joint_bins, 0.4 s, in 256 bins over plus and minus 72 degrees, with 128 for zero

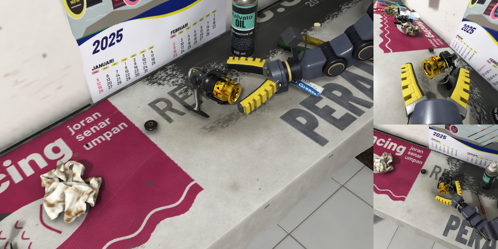R joints -12 26 -26 26 -104 24 -1, 505 115 68, 95 -26 -17, -23 -96 14, 73. Camera 785 619 564, -23 -66 -72, -92 39 -6

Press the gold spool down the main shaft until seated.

129 128 128 128 127 128 127 209
